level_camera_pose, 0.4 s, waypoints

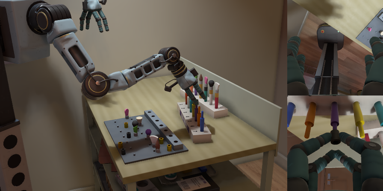R 203 478 1225, 54 84 4, -8 0 100, 8, tips 19 -11 129, 19 12 130, -19 4 130, -19 -5 130. L -240 220 1524, 0 100 0, 78 0 -62, 112, tips 19 66 131, 19 -66 131, -19 -66 131, -19 66 131. Base. Camera 610, -2 35 94, 100 5 0
R551619556554584504492500600008t500500500i500500500m500500500r500500500 L440555631500600500578500438112t500500500i500500500m500500500r500500500 B500500500

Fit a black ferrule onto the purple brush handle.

R551625556555584505492499600000t500529482i500456462m500458459r500542459
